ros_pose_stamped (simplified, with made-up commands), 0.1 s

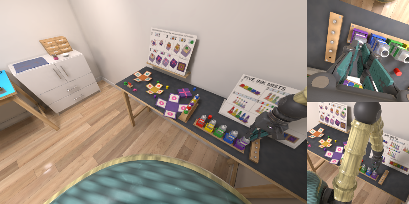R 469 -432 119, 1 0 -100, 45 89 0, 10. Camera 128 16 623, 67 14 -73, 21 -98 0
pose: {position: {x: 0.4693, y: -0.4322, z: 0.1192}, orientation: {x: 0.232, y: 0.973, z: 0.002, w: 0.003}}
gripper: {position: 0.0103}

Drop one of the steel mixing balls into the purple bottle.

pose: {position: {x: 0.4697, y: -0.4336, z: 0.1198}, orientation: {x: 0.232, y: 0.973, z: 0.001, w: 0.004}}
gripper: {position: 0.0000}
